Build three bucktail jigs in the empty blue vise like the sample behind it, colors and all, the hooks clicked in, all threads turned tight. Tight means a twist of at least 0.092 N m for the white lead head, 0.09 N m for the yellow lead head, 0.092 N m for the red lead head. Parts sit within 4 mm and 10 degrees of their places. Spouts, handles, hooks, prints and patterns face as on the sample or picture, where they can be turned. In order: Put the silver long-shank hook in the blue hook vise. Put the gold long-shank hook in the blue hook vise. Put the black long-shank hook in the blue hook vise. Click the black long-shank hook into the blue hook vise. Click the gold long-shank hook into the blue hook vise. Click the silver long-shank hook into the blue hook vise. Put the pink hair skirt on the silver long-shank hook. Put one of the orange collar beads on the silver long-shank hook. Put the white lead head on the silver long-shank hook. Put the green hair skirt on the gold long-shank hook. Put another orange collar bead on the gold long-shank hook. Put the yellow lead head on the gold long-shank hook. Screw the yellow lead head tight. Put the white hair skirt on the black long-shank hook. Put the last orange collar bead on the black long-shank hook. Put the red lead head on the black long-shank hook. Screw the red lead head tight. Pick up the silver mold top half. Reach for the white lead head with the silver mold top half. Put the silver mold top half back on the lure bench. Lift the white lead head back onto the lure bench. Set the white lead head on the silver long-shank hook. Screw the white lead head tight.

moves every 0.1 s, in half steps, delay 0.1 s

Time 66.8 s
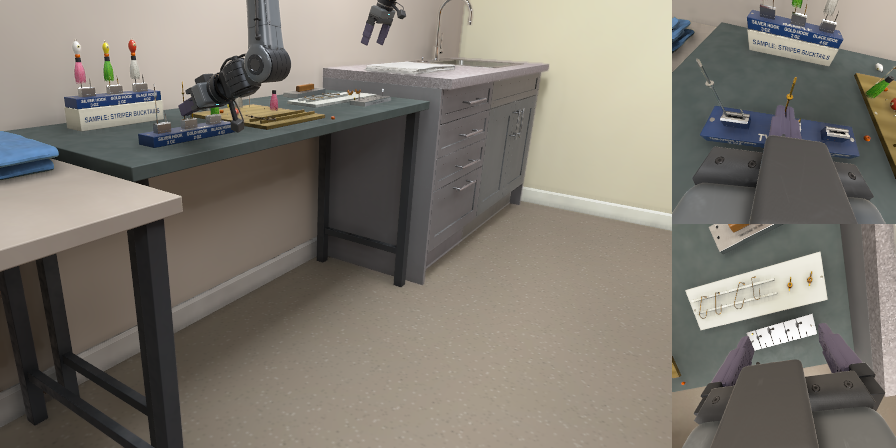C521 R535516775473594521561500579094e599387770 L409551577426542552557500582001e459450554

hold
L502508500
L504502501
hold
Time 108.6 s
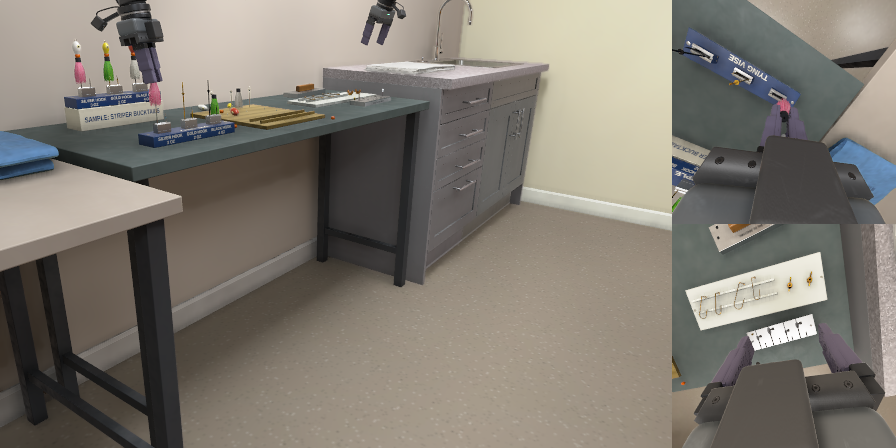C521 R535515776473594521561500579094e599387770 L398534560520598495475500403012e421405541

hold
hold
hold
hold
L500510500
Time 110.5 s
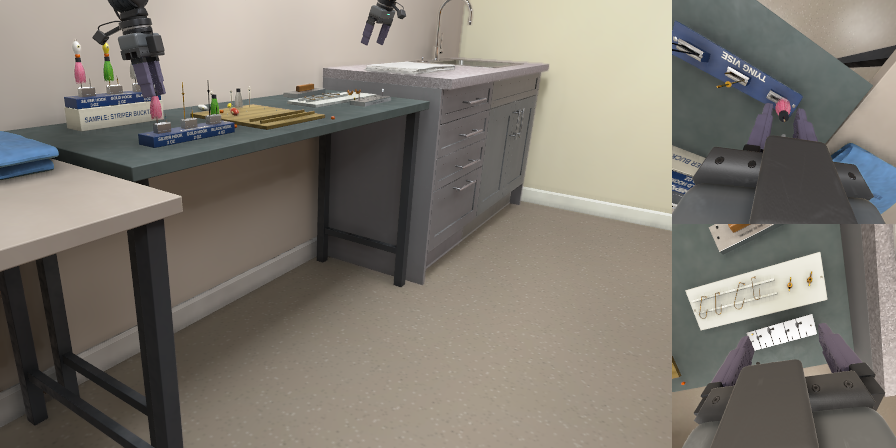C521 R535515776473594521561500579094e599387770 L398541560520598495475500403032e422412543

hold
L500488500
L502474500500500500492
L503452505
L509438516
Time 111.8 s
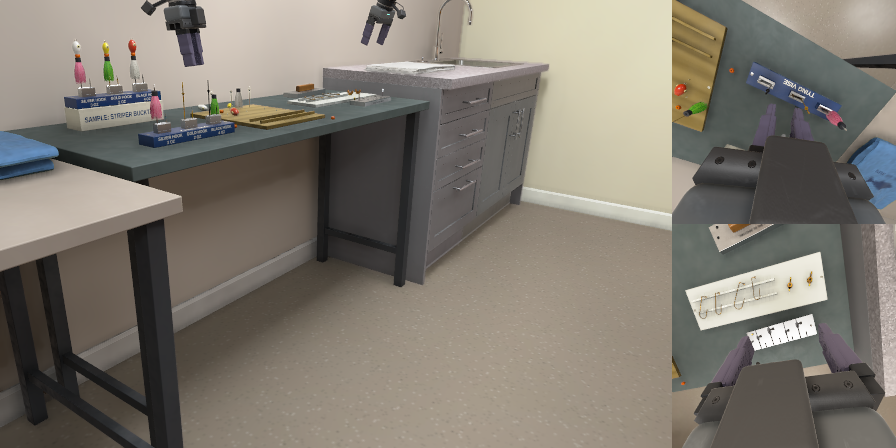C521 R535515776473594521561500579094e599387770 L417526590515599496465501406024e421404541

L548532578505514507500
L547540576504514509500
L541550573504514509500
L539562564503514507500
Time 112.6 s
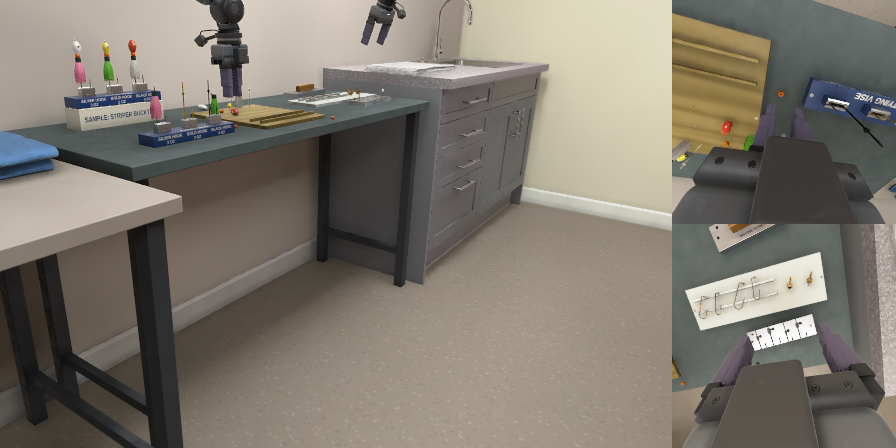C521 R535515776473594521561500579094e599387770 L433549617503600499446500416024e430435553

L500532502501506504500
L500522500
L500512500
hold
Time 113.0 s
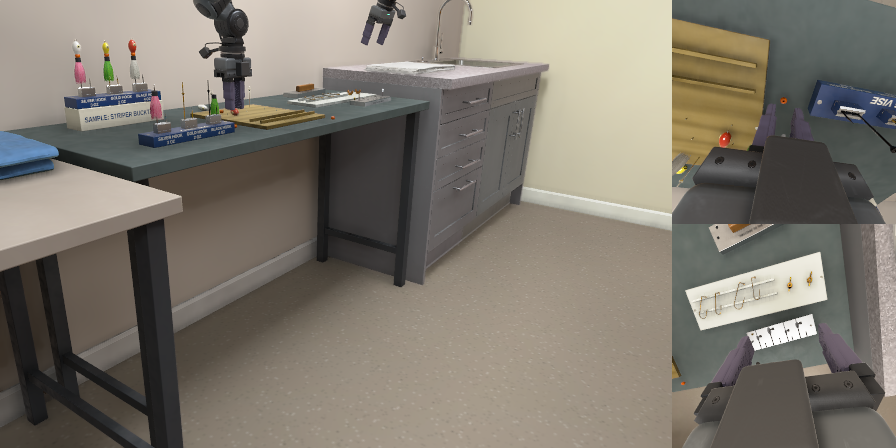C521 R535515776473594521561500579094e599387770 L433556618501600499443500418024e432439556

hold
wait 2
L500510500
L500520500502500500500
L500532502
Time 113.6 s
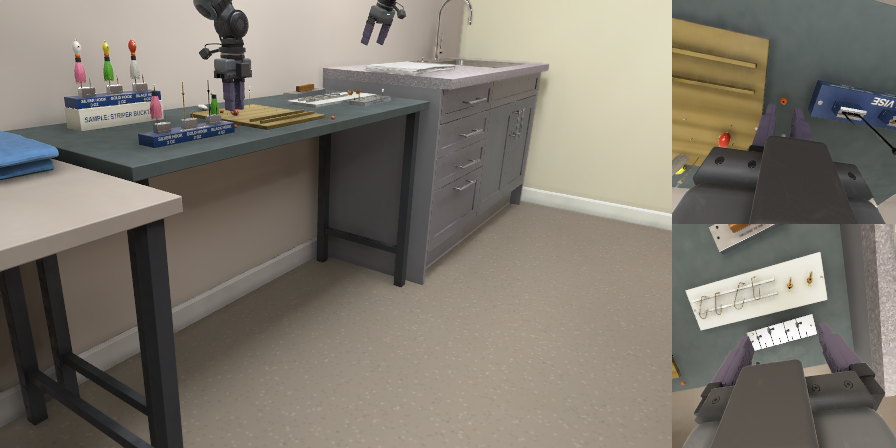C521 R535515776473594521561500579094e599387770 L433557618501600499443500418024e433440556

L498540502
L498538502
L500530500
L500522500
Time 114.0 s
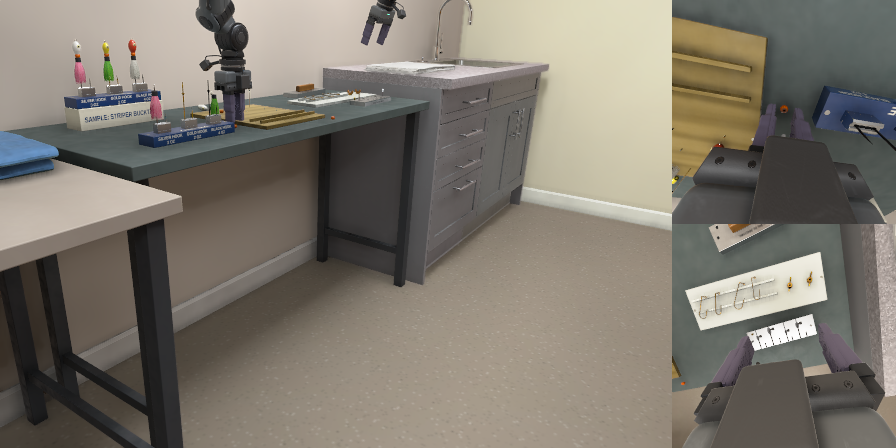C521 R535515776473594521561500579094e599387770 L433564618501600500443501418024e434444559

L500516502
L500510500
hold
hold
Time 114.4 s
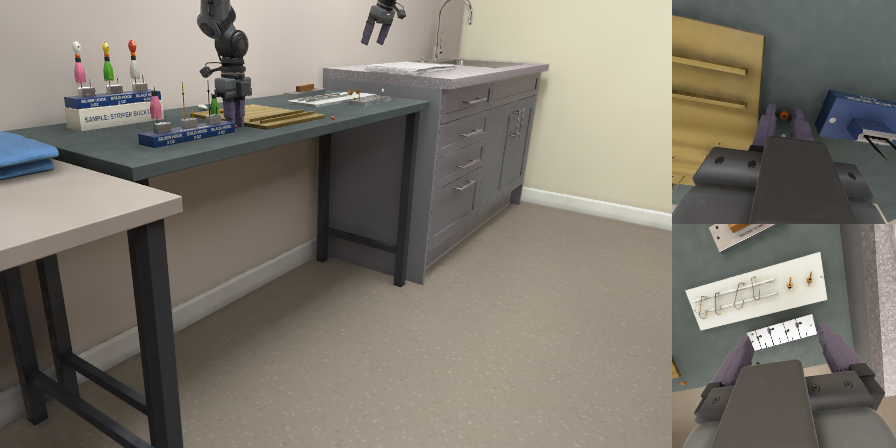C521 R535515776473594521561500579094e599387770 L433568618500600500443501418024e435445561

L500500498500500500485
hold
hold
hold
hold
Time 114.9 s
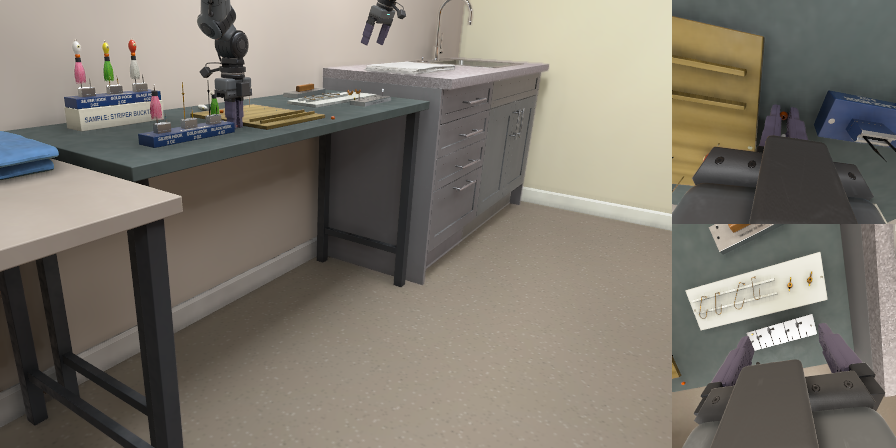C521 R535515776473594521561500579094e599387770 L433568618500600500443501418011e435445561

hold
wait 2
L500488500
L500472500
L498448498
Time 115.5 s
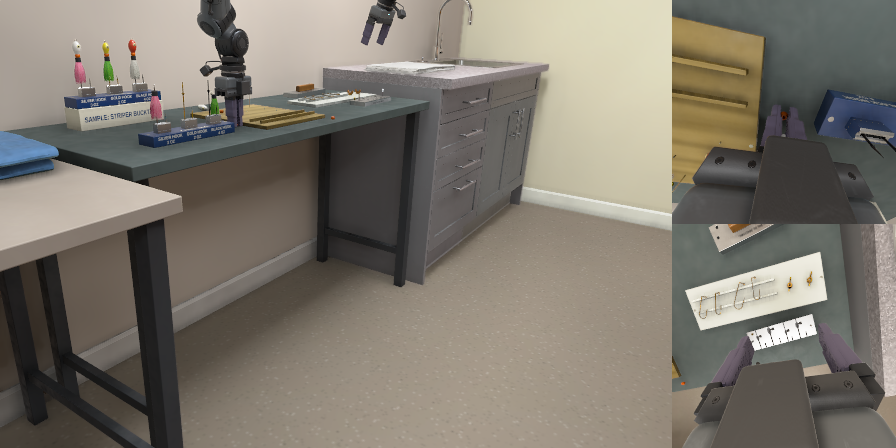C521 R535515776473594521561500579094e599387770 L433566618500600500443501418011e435445560

L495428493
L487414483
L482408471
L474410459
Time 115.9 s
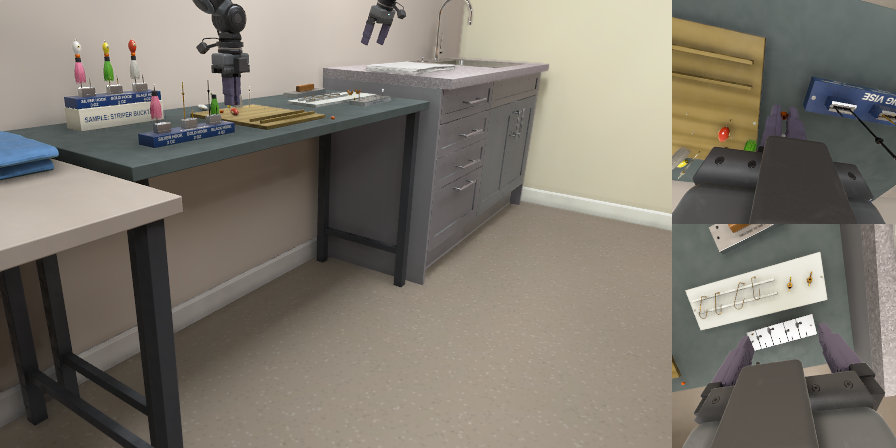C521 R535515776473594521561500579094e599387770 L431550616500600501443501418011e431436553

L470416450
L466422441500500500500
L463428436
L460436432
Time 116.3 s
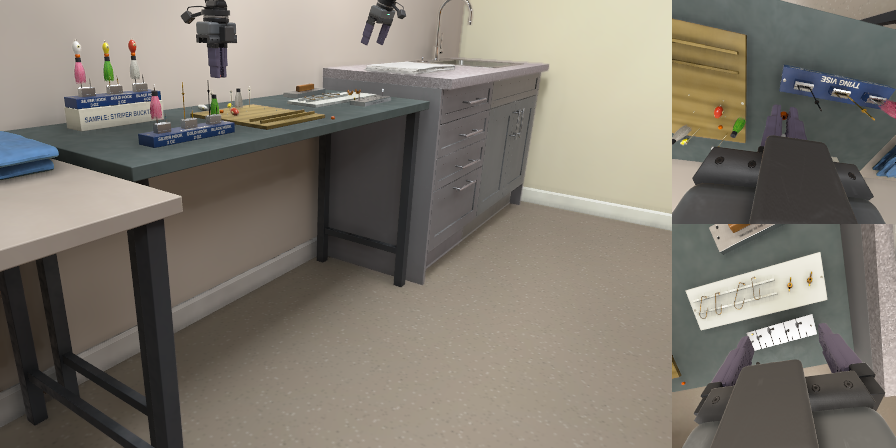C521 R535515776473594521561500579094e599387770 L425532604500600501443500418011e424418544

L456442429
L455450424
L454456422
L451464417
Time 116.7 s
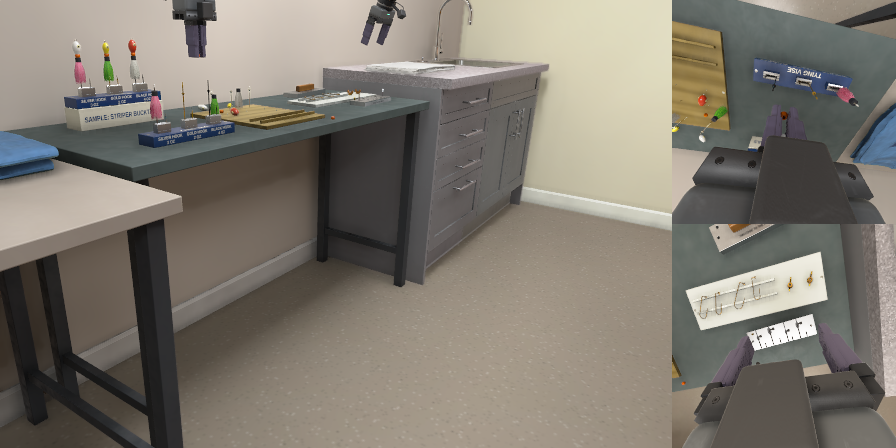C521 R535515776473594521561500579094e599387770 L415519588500600501443500418011e420394539

L449474415
L449490415
L451510417
L458536431
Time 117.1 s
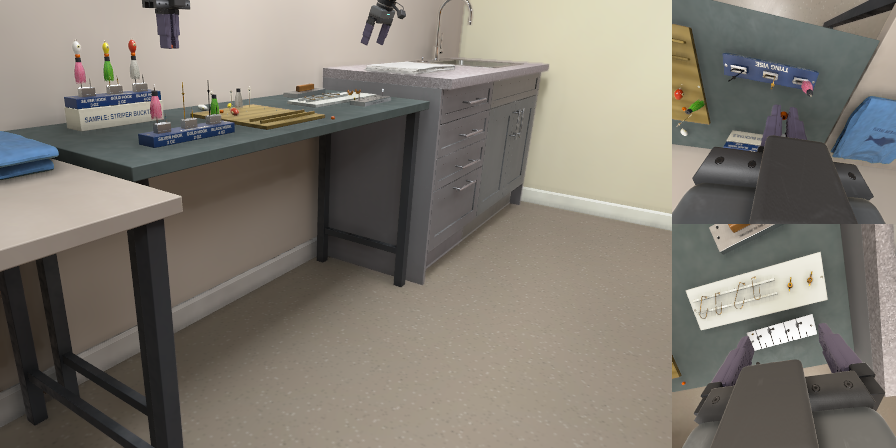C521 R535515776473594521561500579094e599387770 L404515569500600501443500418011e418378540

L471556448
L486556472
L494542490498502502500
L498530500
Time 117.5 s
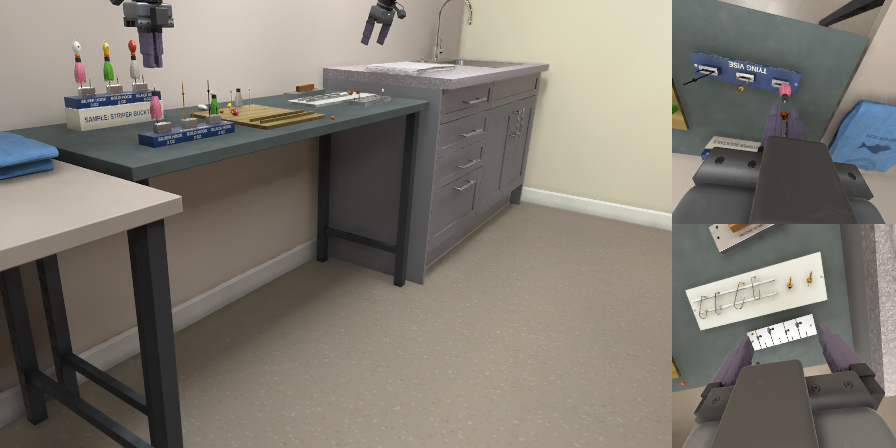C521 R535515776473594521561500579094e599387770 L399526560500600501443501418011e419385539

L500522500
L500512500
hold
hold
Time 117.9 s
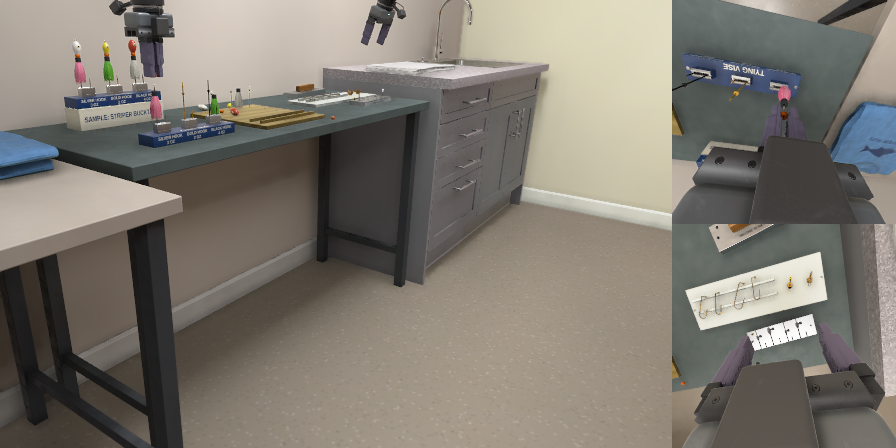C521 R535515776473594521561500579094e599387770 L399530560500600500443500418011e420391539

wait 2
L498506500500498498500
L498514500
L500518502500498498500
L502518502
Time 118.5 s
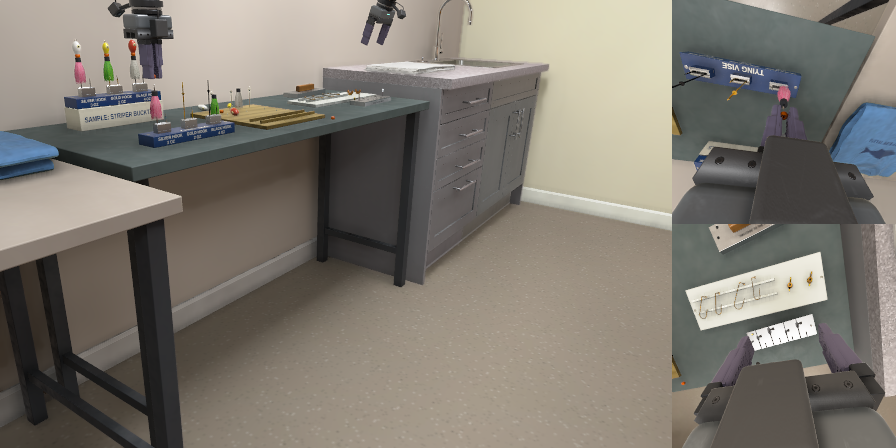C521 R535515776473594521561500579094e599387770 L398531560500600500443500418011e420393539

L498514500
L500512500
hold
hold
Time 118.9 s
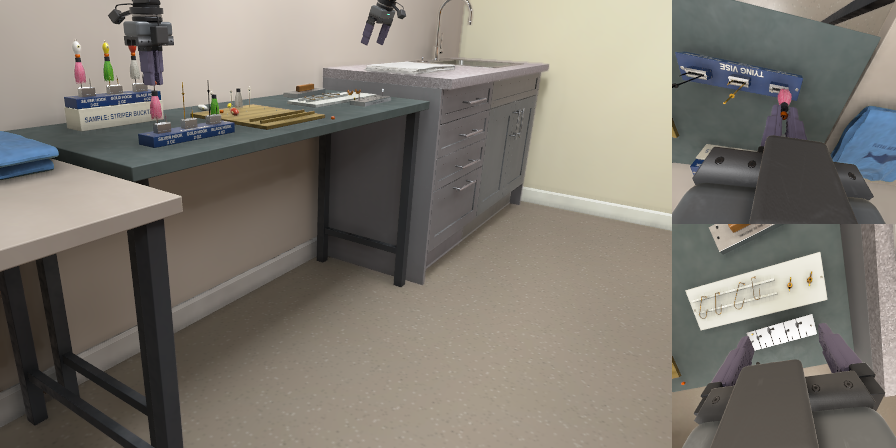C521 R535515776473594521561500579094e599387770 L398535560501600500444501417011e421397539

L498500500
hold
hold
L500504500
L500510500
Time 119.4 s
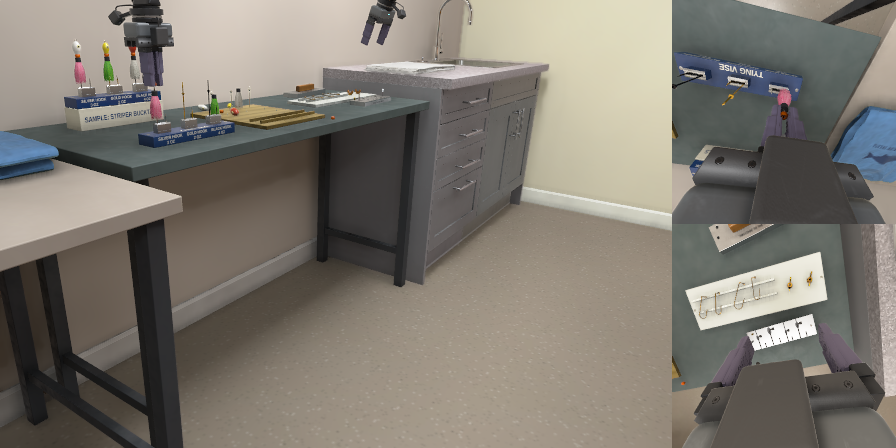C521 R535515776473594521561500579094e599387770 L398535560501600500444501417011e421397539

L500512500
L500510500
hold
L500502500
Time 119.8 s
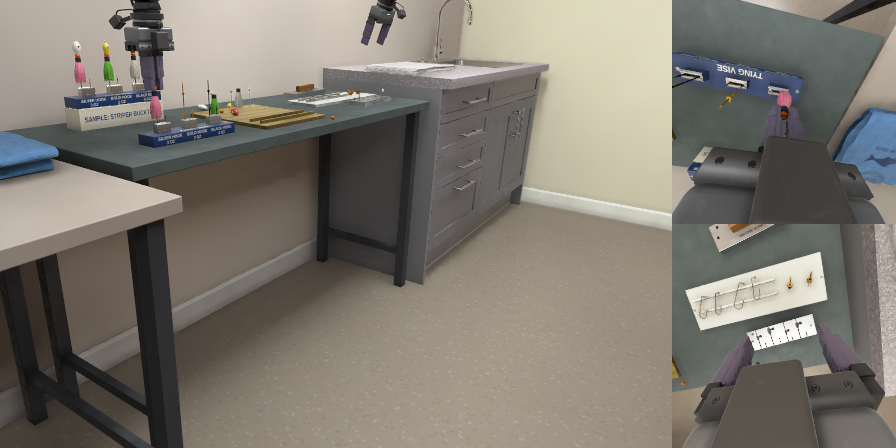C521 R535515776473594521561500579094e599387770 L398537560501600500444501417011e421399539

hold
hold
L500500500500500500519
hold
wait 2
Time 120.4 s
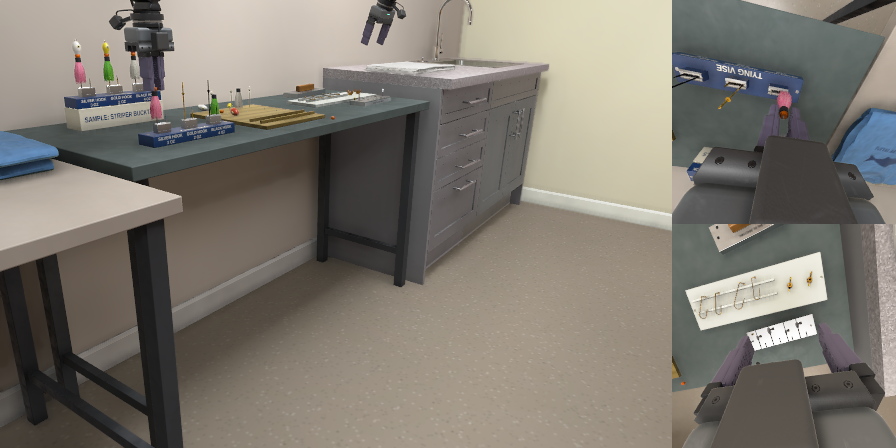C521 R535515776473594521561500579094e599387770 L398537560501600500444501417024e421399539

hold
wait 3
L500488500
L499472504500500500503
L498456518500496502500
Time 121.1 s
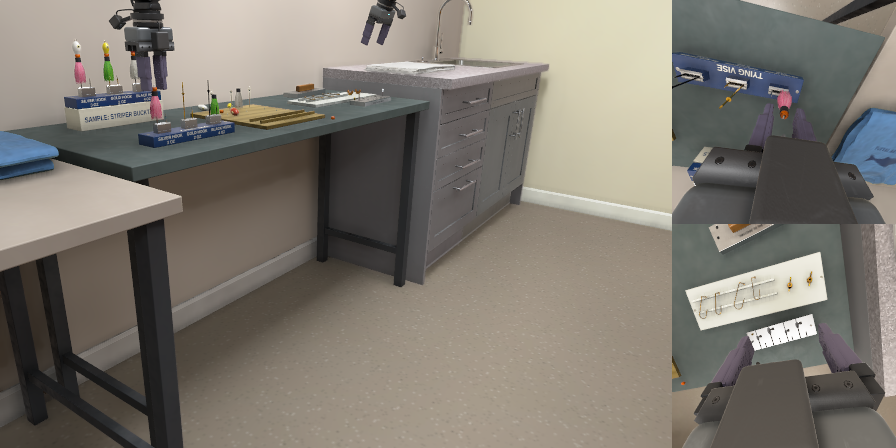C521 R535515776473594521561500579094e599387770 L398537560501600500444501417030e421398539

L501448541501494506500
L501460570502492509500
L502478591502490511500
L504494603502488511500
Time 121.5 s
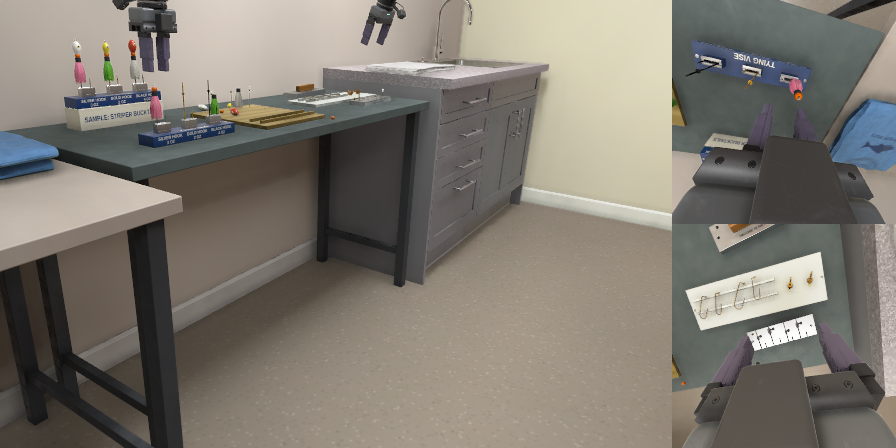C521 R535516776473594521561500579094e599387770 L398527569497600500447499415033e419390539

L502502603502488511500
L502508603502488511500
L502512603502490511500
L504516601502490511500
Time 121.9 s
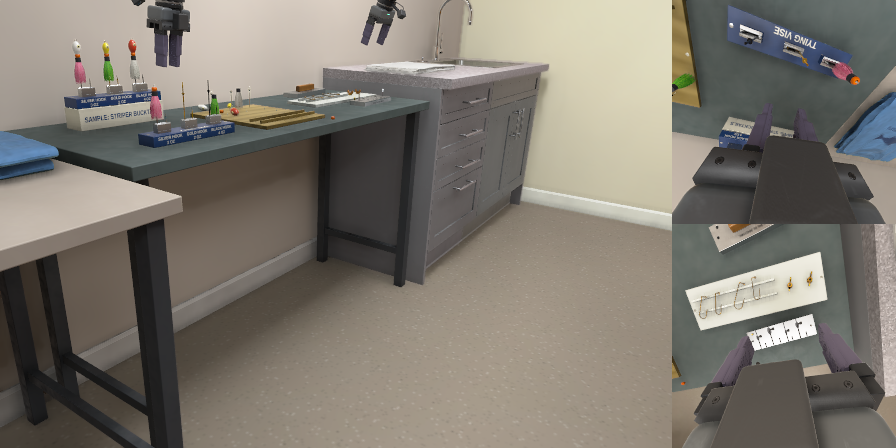C521 R535515776473594521561500579094e599387770 L399527591488599501456496411033e420402540

L502518601504488511500
L502520601504488511500
L502520601504490511500
L502522601504490509500
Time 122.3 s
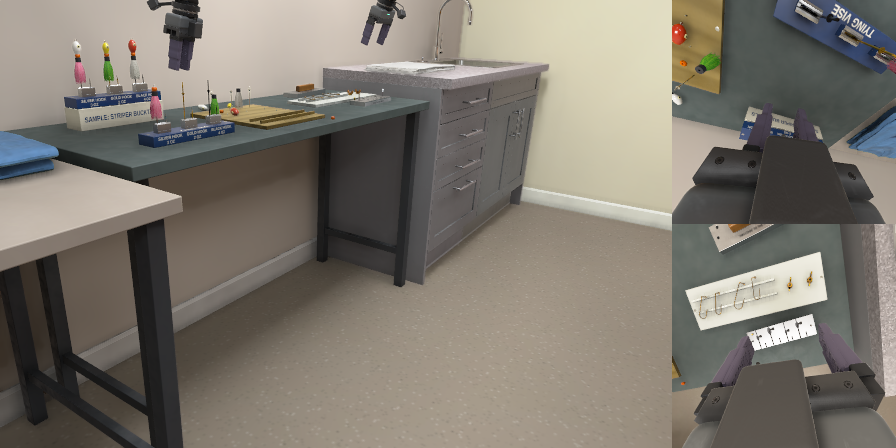C521 R535515776473594521561500579094e599387770 L399530614480598502464494407033e422421548

L502524599504490509500
L501524598504490511500
L501526598504490511500
L502528599504490511500
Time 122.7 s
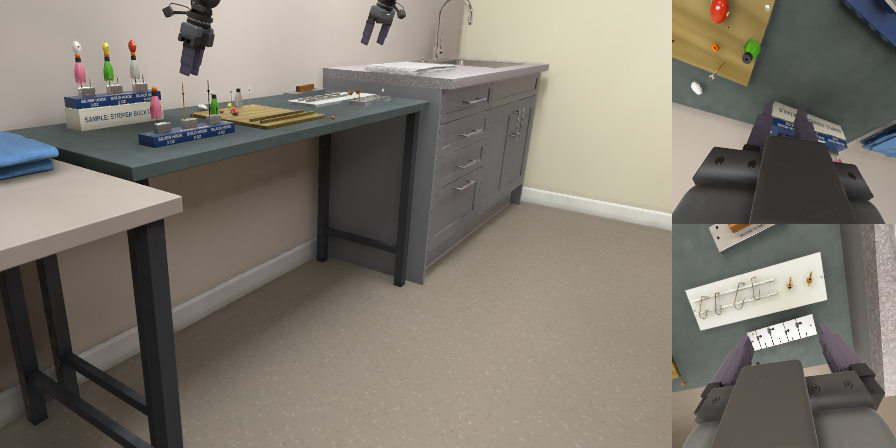C521 R535515776473594521561500579094e599387770 L399536636473596503471495404033e425438561

L501528598504488511500
L501528597506488512500
L501530597506490512500
L499532594506490512500
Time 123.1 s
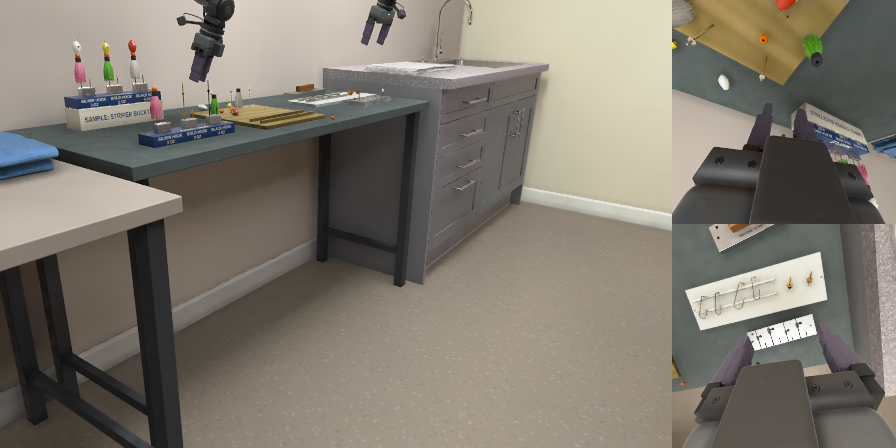C521 R535515776473594521561500579094e599387770 L400542658465594503480496402033e426449578

L499534594506490510500
L500534584506492510500
L499532569504494509500
L497526549503496507500
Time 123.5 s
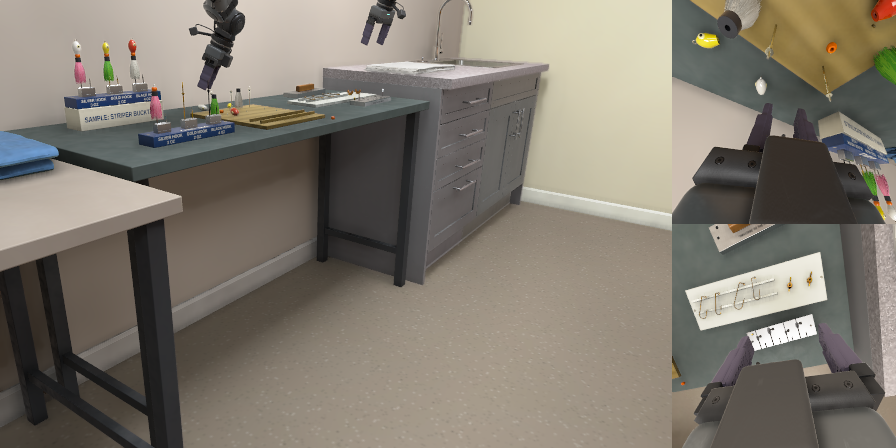C521 R535515776473594521561500579094e599387770 L400550678457590504488498401033e427454598

L497522532503496505500
L498518520
L499514514502498500500
L498508508
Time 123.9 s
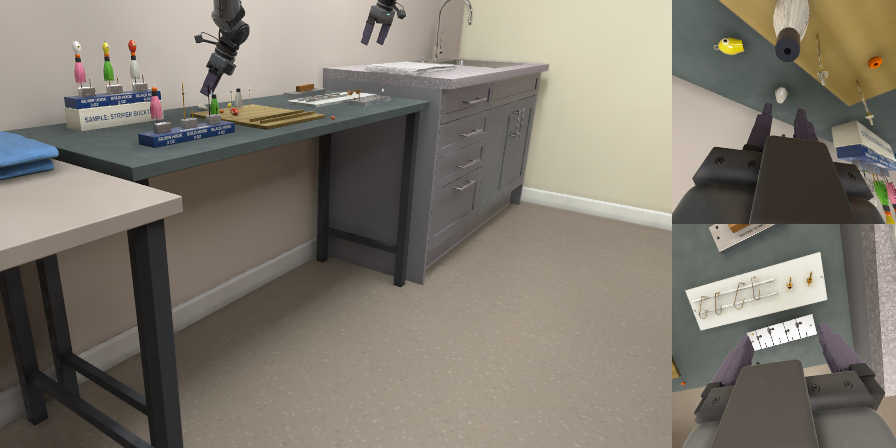C521 R535515776473594521561500579094e599387770 L399555686454589504491499400033e429455610

hold
hold
hold
hold
L494508501
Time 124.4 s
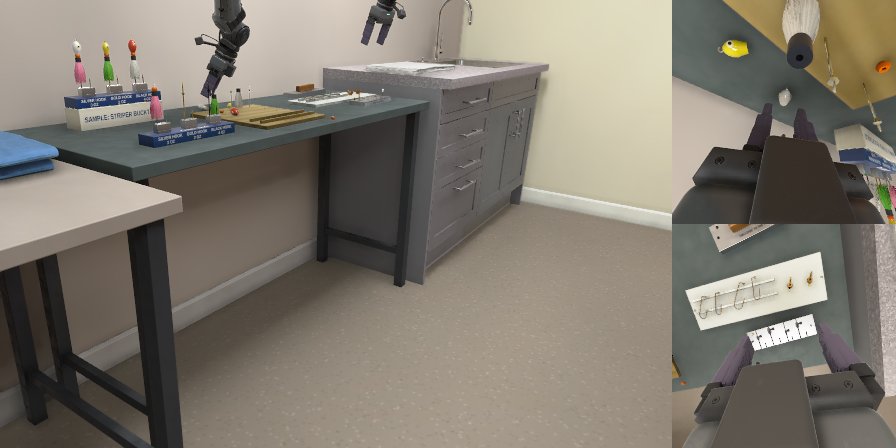C521 R535515776473594521561500579094e599387770 L399556687454589504491500400033e429455611

L487516501500500502500
L481526502
L477532501502498500500
L481532502
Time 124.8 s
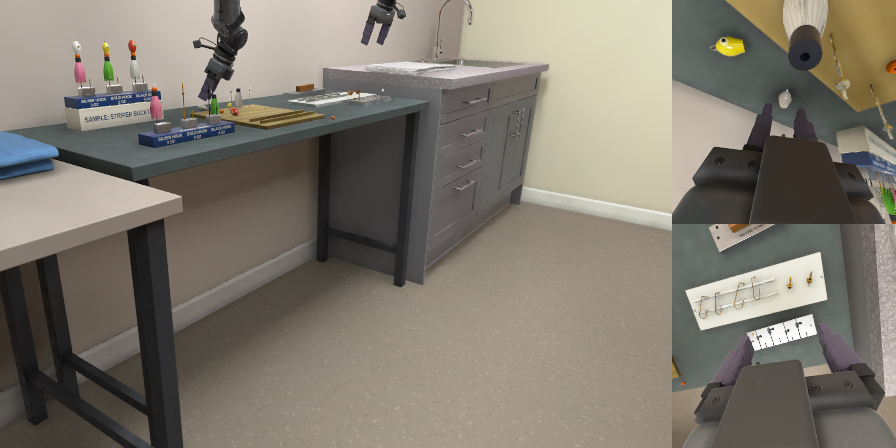C521 R535515776473594521561500579094e599387770 L396559687453588504491500400033e430455614

L487528501
L494522501
L496516501
hold
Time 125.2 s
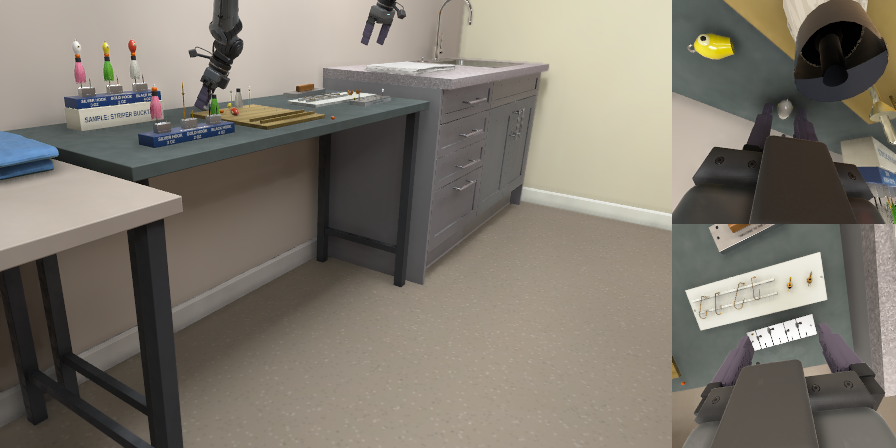C521 R535515776473594521561500579094e599387770 L393566688453588504492501400033e432456620

hold
hold
L500502498500500502467
hold
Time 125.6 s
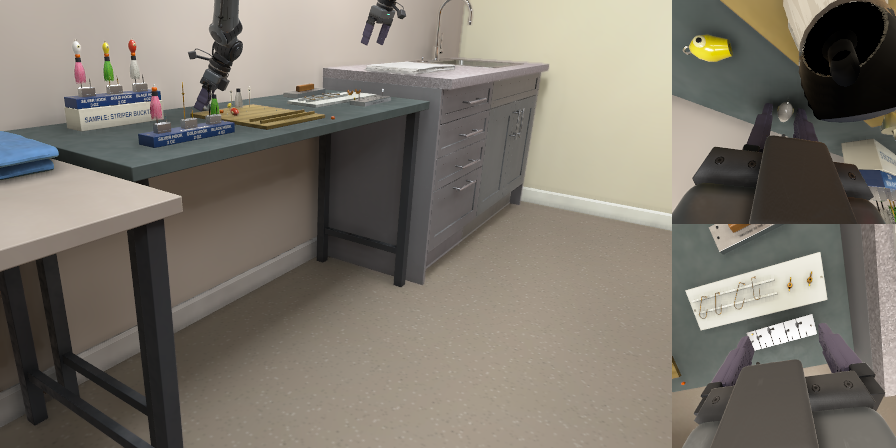C521 R535515776473594521561500579094e599387770 L393566688453588504492501400033e433456621

hold
L502500502500500498500
hold
L500500502
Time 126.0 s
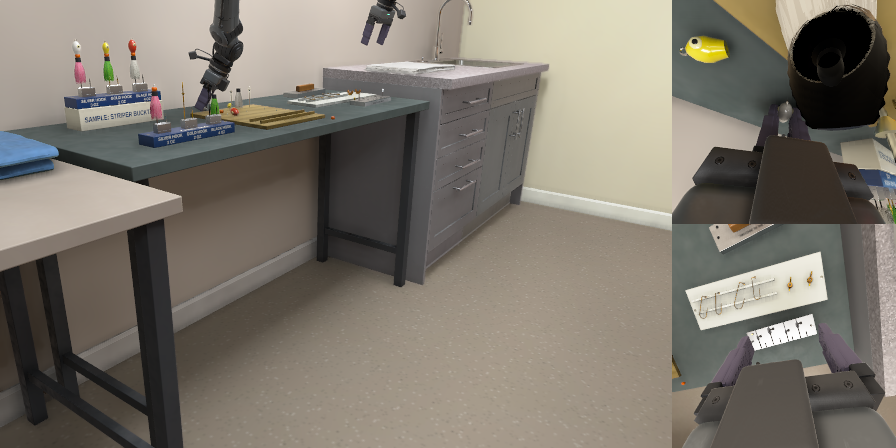C521 R535515776473594521561500579094e599387770 L393567687453588504492500400018e433456621

hold
hold
L500488500
L500474500
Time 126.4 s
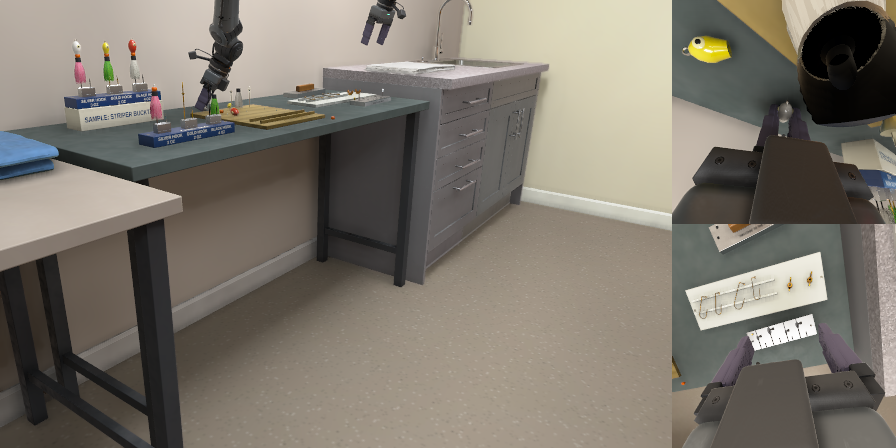C521 R535515776473594521561500579094e599387770 L393566688453588504492500400018e433456622

L499460494506492501500
L499452485513484505500
L500452473519478506500
L500456463523476505500
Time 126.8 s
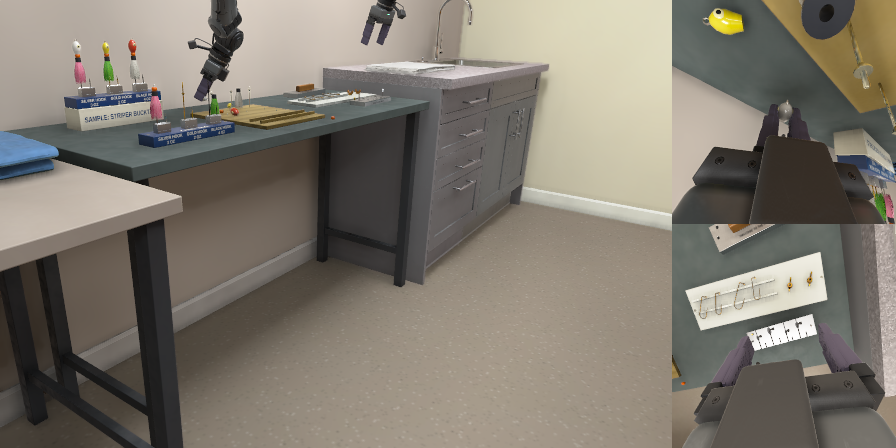C521 R535515776473594521561500579094e599387770 L393557686451587506500507400018e429455612

L500462455525474506500
L501468449525474506500
L501472449525474506500
L500474447526474504500
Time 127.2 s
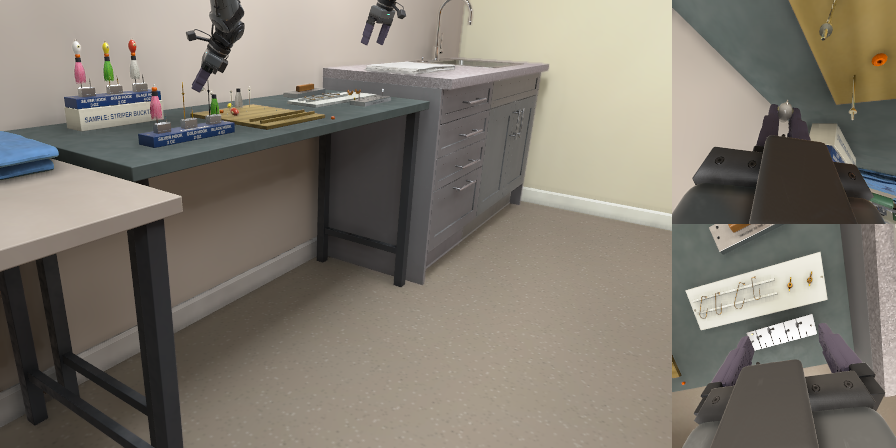C521 R535515776473594521561500579094e599387770 L393549675446583512519526405018e427453595

L500476447526474504500
L500478445526476504500
L502480445526476504500
L502480445526476502500
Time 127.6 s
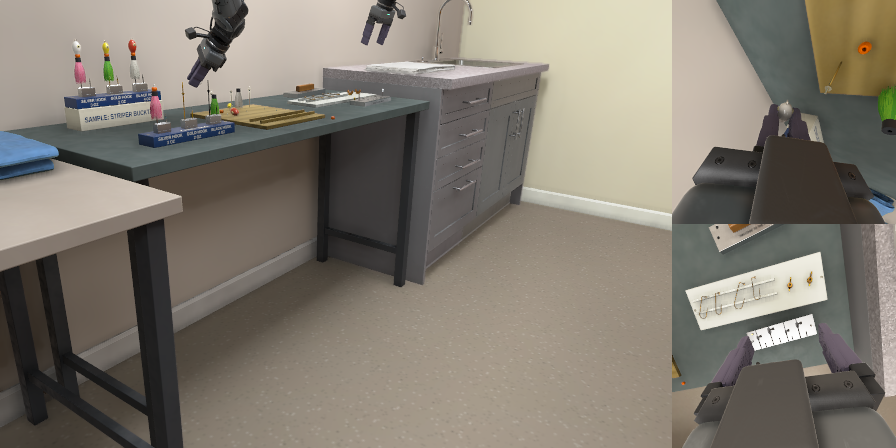C521 R535515776473594521561500579094e599387770 L393544663441579517535545418018e426450582

L502480445528478502500
L500482445528478502500
L500484443529478500500
L502484443529478500500
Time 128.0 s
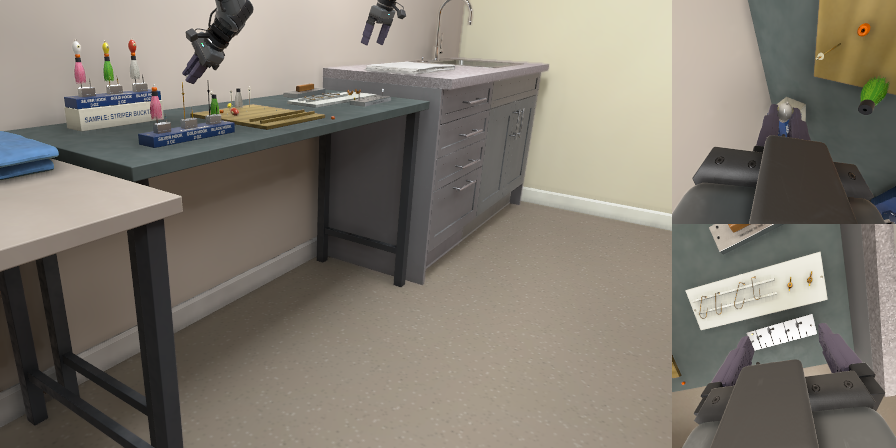C521 R535515776473594521561500579094e599387770 L394539651437574523548561436018e428446570

L502484443529478500500
L500484443529478500500
L500484443531480501500
L502486443531480499500
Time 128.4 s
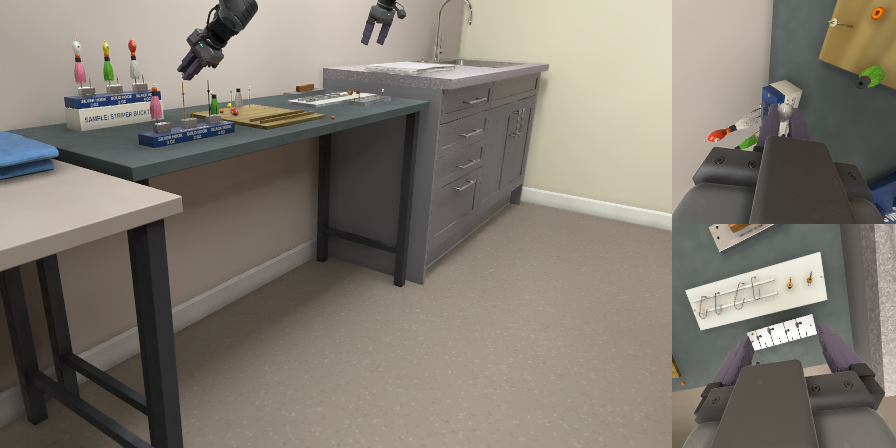C521 R535515776473594521561500579094e599387770 L394536638433568528557572460018e430441560

L502486443531480499500
L500486443529482498500
L502488443530482496500
L502488443531482497500
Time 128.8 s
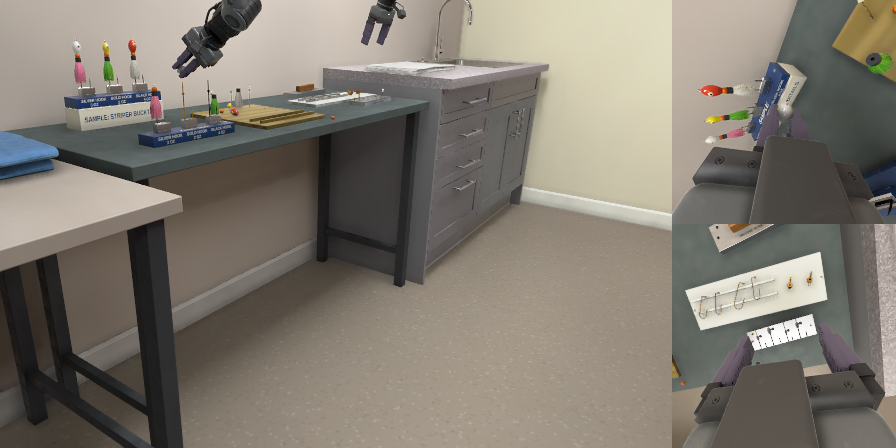C521 R535515776473594521561500579094e599387770 L394533626429562533562577487018e433436551

L503488441531482497500
L503488441531484497500
L500488443532484495500
L500490443532484495500
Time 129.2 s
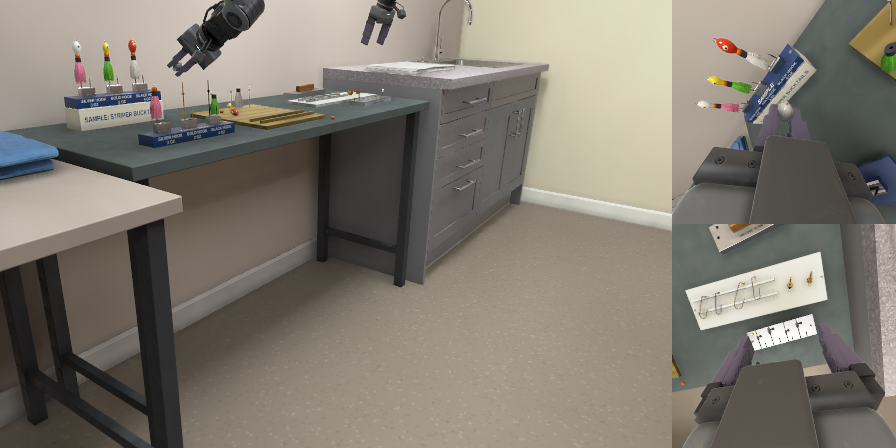C521 R535515776473594521561500579094e599387770 L395530613426556538564575514018e435431545

L501490441534484495500
L505490442534486495500
L503490441532486495500
L503490441532488493500
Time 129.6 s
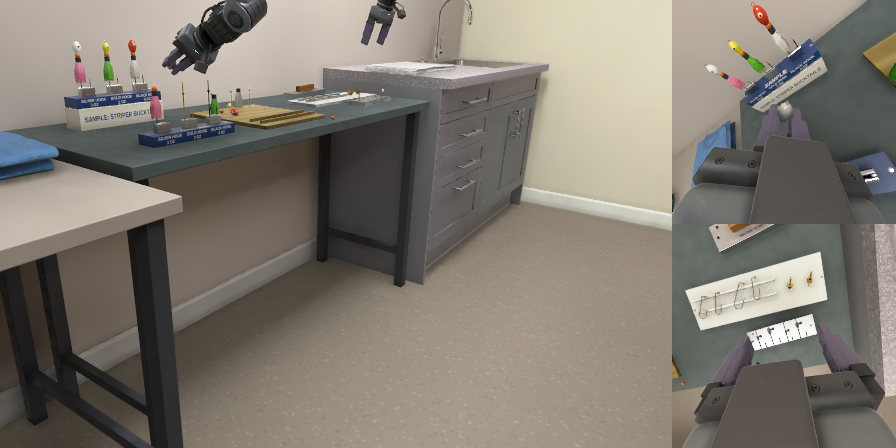C521 R535515776473594521561500579094e599387770 L396528600424549543564566540018e438428541

L503492441532488493500
L503492441534488493500
L502494443534488493500
L503494441533488491500
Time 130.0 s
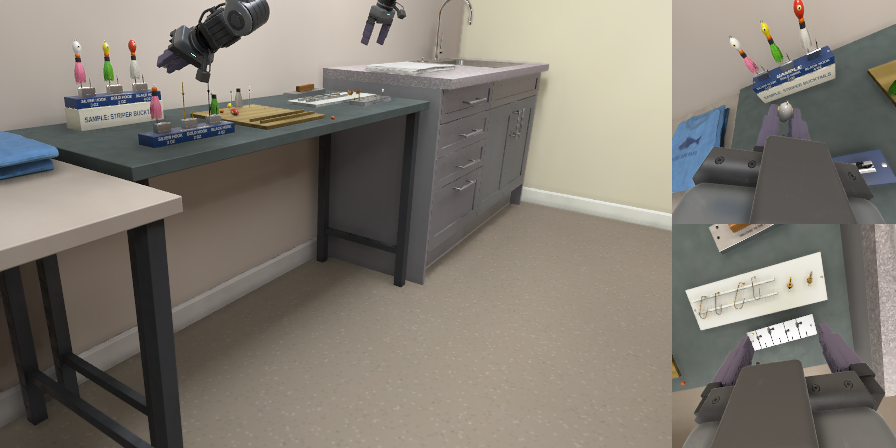C521 R535515776473594521561500579094e599387770 L396526587422541548563549560018e441426538

L503494441535490491500
L503494441535490491500e541512491
L505498442533490491500e554514489
L503500441533492491500e559522495
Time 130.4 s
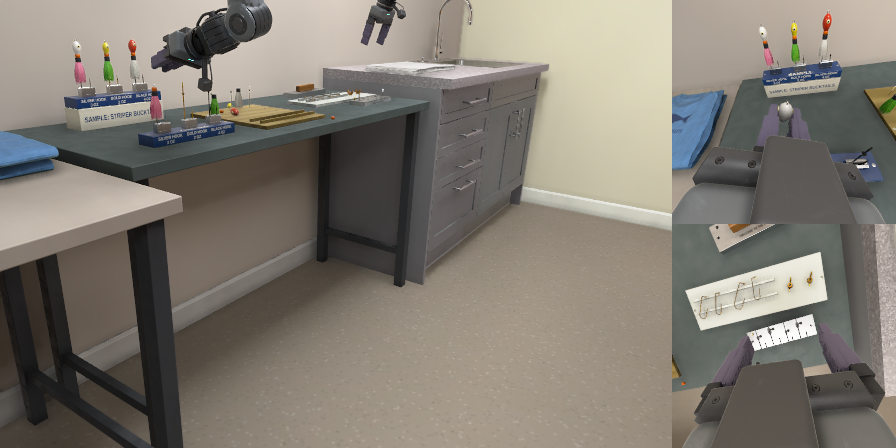C521 R535515776473594521561500579094e599387770 L397525574421534551560527575018e447428537

L502504447533492491500e561532503
L502510453530492492500e556538515
L502514466522496493500e543540520
L501516478513498495500e532534522
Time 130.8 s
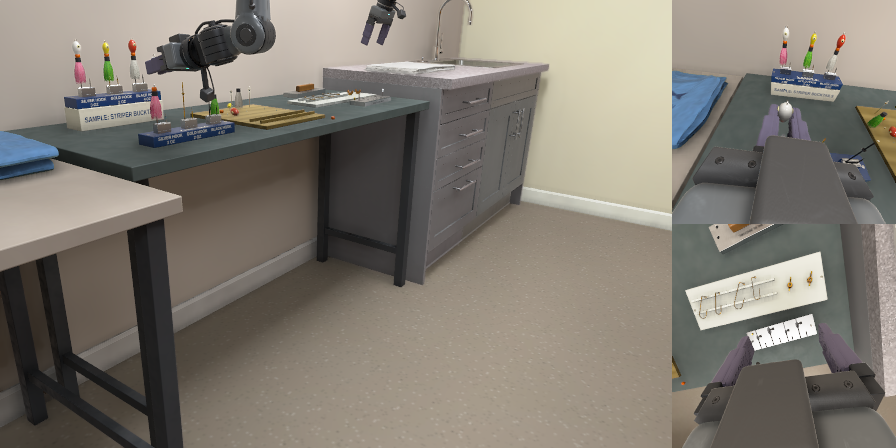C521 R536516776473594521561500579094e599387770 L398526563420527554557505582018e460434537

L498516489507498497500e524528522
L500518498e516524520
L500512500e508514510
hold
